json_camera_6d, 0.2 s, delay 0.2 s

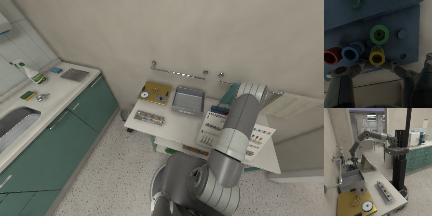R 632 137 988, 1 57 82, 82 47 -33, 11, tips 0 -19 158, 30 124 157, 0 15 161, -30 124 157. Base. Camera 904, 0 -57 -82
{"arm": {"position": [0.632, 0.137, 0.988], "rotation": [0.577, -0.673, 0.464, 0.817, 0.470, -0.335], "gripper": 0.011, "thumb": [0.000, -0.019, 0.158], "index": [0.030, 0.124, 0.157], "middle": [0.000, 0.015, 0.161], "ring": [-0.030, 0.124, 0.157]}, "base": [0.000, 0.000, 0.000]}

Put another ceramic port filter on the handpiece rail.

{"arm": {"position": [0.630, 0.126, 0.973], "rotation": [0.577, -0.672, 0.464, 0.817, 0.470, -0.335], "gripper": 0.000, "thumb": [0.000, -0.017, 0.157], "index": [0.030, 0.117, 0.163], "middle": [0.000, 0.011, 0.158], "ring": [-0.030, 0.117, 0.163]}, "base": [0.000, 0.000, 0.000]}
